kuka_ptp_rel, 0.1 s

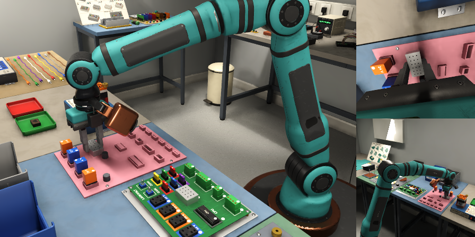R joints 8 15 94 0 71 -117, 789 -99 19, 0 0 -100, -95 -33 0, 33. Camera 838 751 512, -30 -84 -45, -94 34 0

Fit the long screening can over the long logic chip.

PTP_REL {A1 0.01, A2 -0.08, A3 -0.24, A4 0.01, A5 0.37, A6 -0.01}
GRIP(1.4)
